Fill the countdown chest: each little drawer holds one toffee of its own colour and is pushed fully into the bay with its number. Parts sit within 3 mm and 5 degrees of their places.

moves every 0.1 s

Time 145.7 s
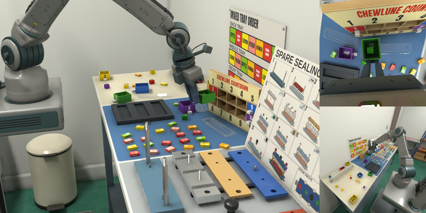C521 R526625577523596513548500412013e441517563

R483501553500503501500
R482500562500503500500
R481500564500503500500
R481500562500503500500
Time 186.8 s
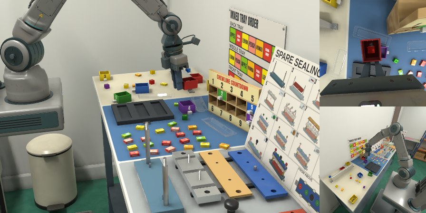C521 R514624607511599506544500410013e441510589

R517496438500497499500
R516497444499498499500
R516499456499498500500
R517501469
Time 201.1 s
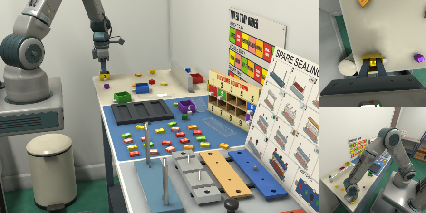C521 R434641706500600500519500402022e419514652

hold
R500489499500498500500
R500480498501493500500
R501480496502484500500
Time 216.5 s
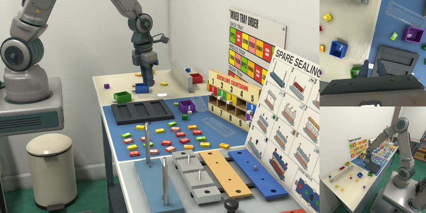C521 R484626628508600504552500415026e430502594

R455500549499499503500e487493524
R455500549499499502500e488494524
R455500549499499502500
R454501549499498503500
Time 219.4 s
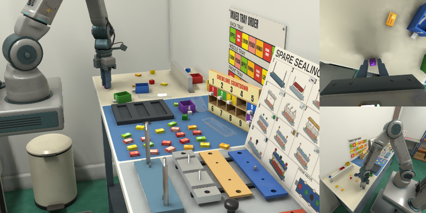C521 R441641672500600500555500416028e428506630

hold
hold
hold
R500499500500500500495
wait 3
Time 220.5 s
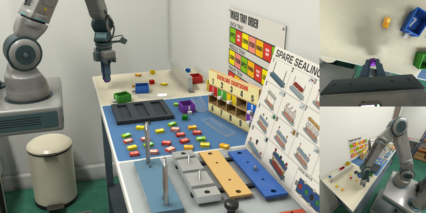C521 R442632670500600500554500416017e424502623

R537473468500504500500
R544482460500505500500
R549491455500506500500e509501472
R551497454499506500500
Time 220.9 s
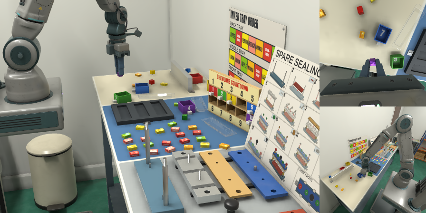C521 R460624656500600500549500413017e424499610

R551499454499506500500
R551500454500505500500
R551500454500505499500
R550500454500506499500
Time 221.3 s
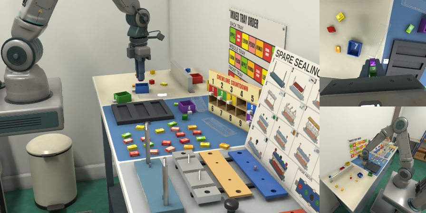C521 R481624637499600500542501409017e431502601

R550500455499506499500
R550501454499506500500
R551502454500506500500
R550503455500506499500
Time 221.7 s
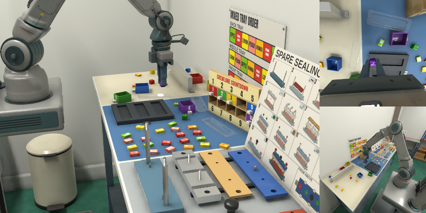C521 R502624619499600500534500406017e440509593

R545505460500505499500e524522479
R538508466499504499500
R528508474500503500500
R519507483500502500500
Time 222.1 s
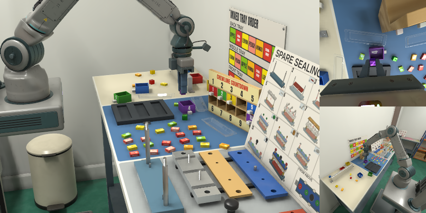C521 R519627605500600500528500404017e449517586

R509503491
R503501497
hold
hold
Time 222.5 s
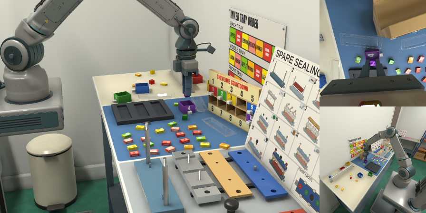C521 R521627602500600500527500404017e451519585

hold
hold
R500500500
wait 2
R499509501
R498519501
R498526501
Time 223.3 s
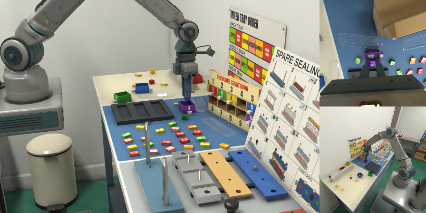C521 R521630602500600500527500404017e452520585

R499526501
R499520500
R500513500
R500506499
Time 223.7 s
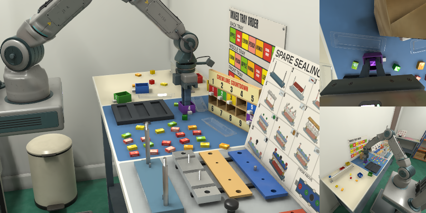C521 R521640603500600500527500404017e456524585

R500502500500500499510
R500500500500500499505
hold
hold
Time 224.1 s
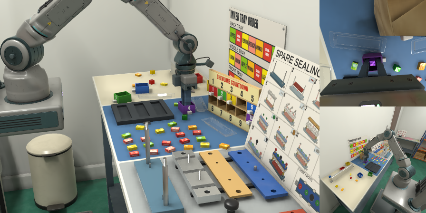C521 R521640603501600500527500404022e456524585

hold
hold
hold
R500490499500497501500
R501481498500493501500
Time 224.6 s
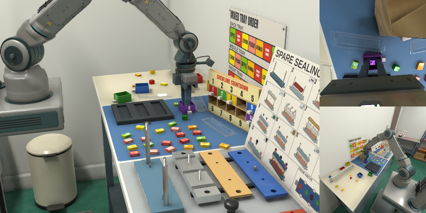C521 R521638603500600500530500405022e455524585

R502481496501484500500
R502489494502475500500
R502496492503469500500
R502498491503465500513
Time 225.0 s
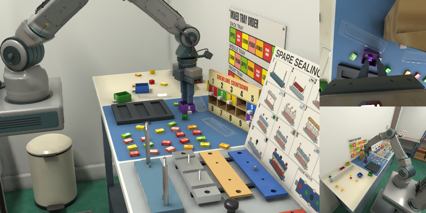C521 R522633600499600503562503422022e453523580

R502499491503464499500
R503498491503464499514
R503499491503464499500e499511475
R503499490503463498507
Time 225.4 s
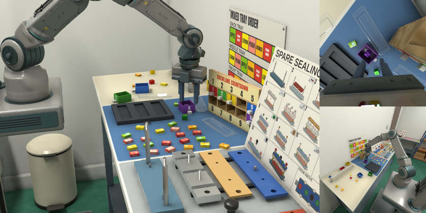C521 R523633596498600507593504463049e453526570

R502499490503464498500
R502498491503465498505
R502499493503468498500
R502500493503473498500
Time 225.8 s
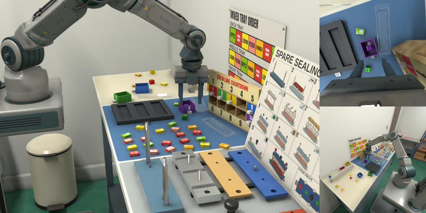C521 R524632593497599510599502511054e453531562

R502500495502480498500
R501499497502486498500
R500499499501493499500
R500500499500498500503
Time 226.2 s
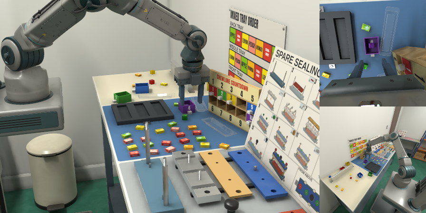C521 R524632591497599512596500528056e452533558

hold
R500500500500500500500
hold
hold
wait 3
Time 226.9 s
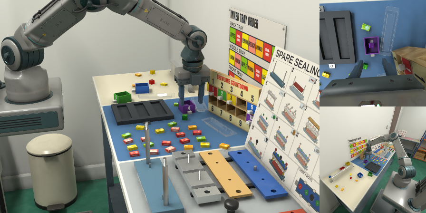C521 R524632591497599512596500528057e452533558

R500513503500500500468
R499526505
R499528506
R499520505
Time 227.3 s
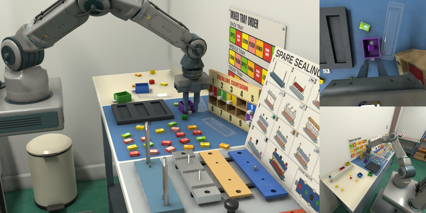C521 R524640593496599512596500528025e455536559

R499510503
hold
R500500499
R500500499500500500495
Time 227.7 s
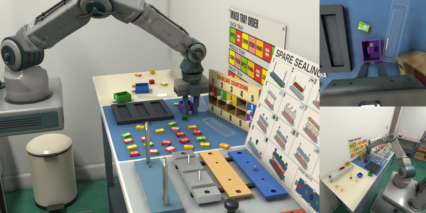C521 R524642593497599512596500528025e456538559

hold
R500500500500500500497
hold
R500500500500500500496
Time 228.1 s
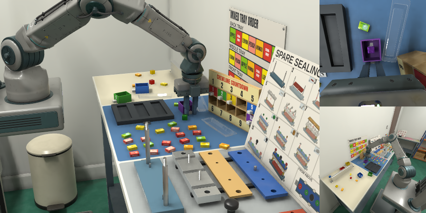C521 R524643593497599512596500528017e456538559

hold
R500500500500500500493
hold
hold
hold
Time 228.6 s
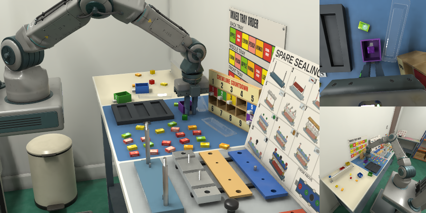C521 R524643593497599512596500528013e456538559

R500487500
R500476499500501500500
R502470493500506500500
R504473486500512500500e490489496
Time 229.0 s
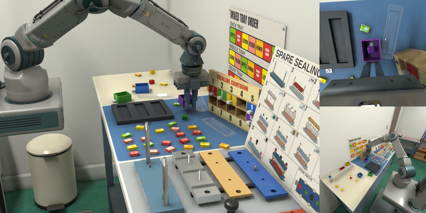C521 R524635592497599512597500525013e454534559

R505476480500516500500
R501481478501517500500
R491486479500511500500
R481491480500506500500
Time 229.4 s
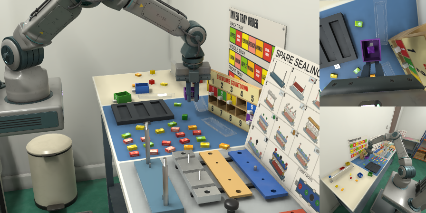C521 R524627584500599512600500504013e448529557

R480495482500506500500
R486499483500510501500
R494501484500513501500
R499500484500516500500
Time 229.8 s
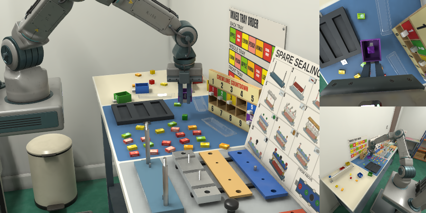C521 R518626577501599512600500491013e443524554

R501499484500517500500
R503500485500517500500
R504500485500516500500
R504500486500516500500
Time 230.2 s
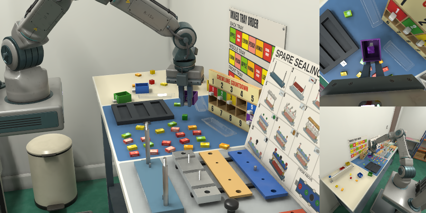C521 R520626570504599512595500468013e441523554

R505499486500517500500
R506500487500517500500
R506500487500516500500
R507499487500516499500
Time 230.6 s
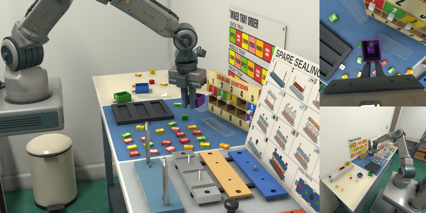C521 R522626565506599510584500446013e442523555

R508499486500516499500
R509499486500516500500
R511499486500515500500
R513499486500514500500
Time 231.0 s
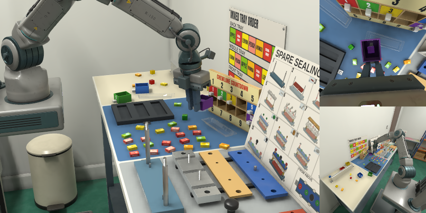C521 R526625559509599509570500428013e443524555

R515498487500513500500
R518497487500512500500
R520497488500510500500
R521498489500508500500
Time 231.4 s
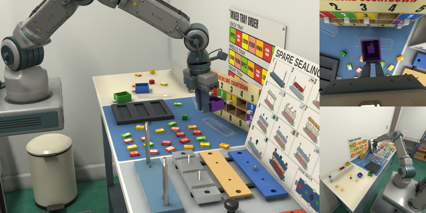C521 R533624554510599507557500418013e448529556

R521499492500507499500
R521500495500506499500
R519501498499504500500
R516502501499502500500
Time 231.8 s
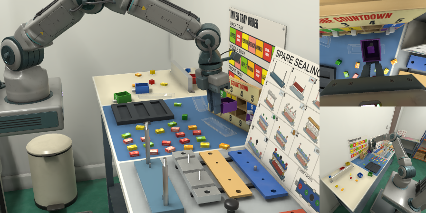C521 R542624551511599506549500413013e453535557

R512503503500501500500
R508502503
R504502502
hold
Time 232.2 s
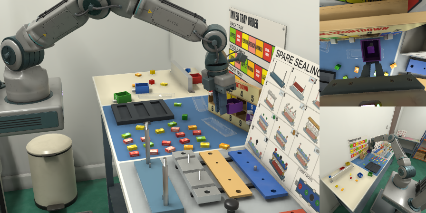C521 R545625553511599506549500413013e456538559

hold
hold
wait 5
R503499501500501500500
R505499502
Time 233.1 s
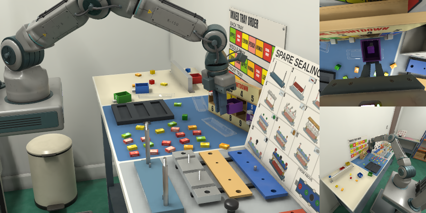C521 R546625553511599506548500412013e456538559

R507500503
R506500503
R506500504
R506500503
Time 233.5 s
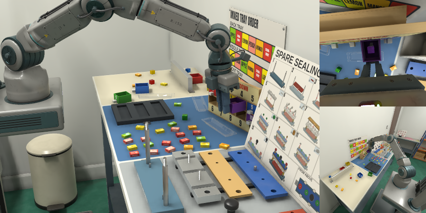C521 R548625554511599506548500412013e458540560

hold
hold
hold
hold
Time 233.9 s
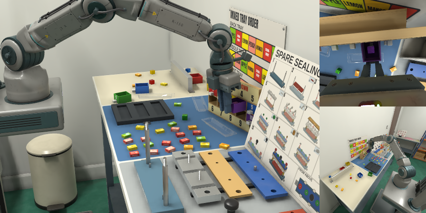C521 R549625555511599506548500412013e459541560

hold
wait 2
R504500503
R509500505
R511500506
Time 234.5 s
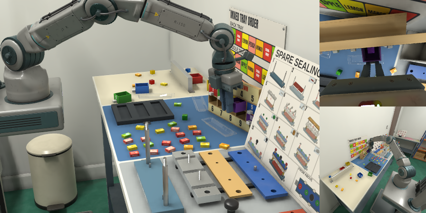C521 R551625556511599506548500412013e460542561

R510501506
R508500505
R507500504
R505500502
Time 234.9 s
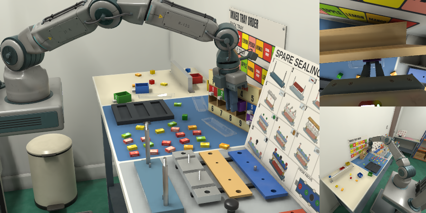C521 R554625558511599506548500412013e463546563

R503500501500500500510
R501500501500500500509
hold
hold
hold
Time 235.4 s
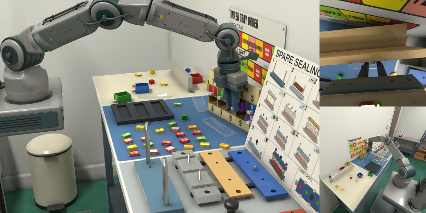C521 R555625558511599506548500412022e464547564

R499499499502500496500
R499498499504500492500e486487484
R500497499
R502499501
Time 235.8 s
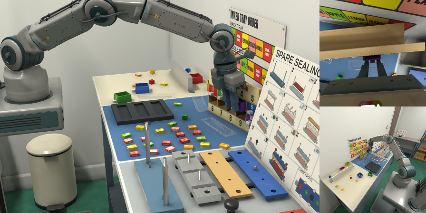C521 R555625557518598510548500412022e460543560

R505501504
R504501503
R503500501500500499500
R503500501
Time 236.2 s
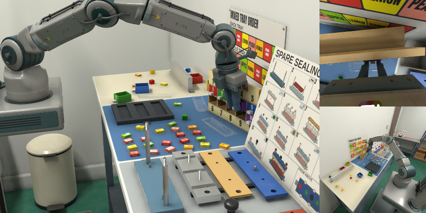C521 R556625559518598510548500412022e461544561

R504500502
R504500502
R504500503
R504499502
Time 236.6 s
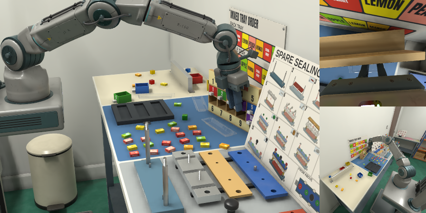C521 R558625559518598510548500412022e462546561

R504499502
R504500502
R503500502
R503500502
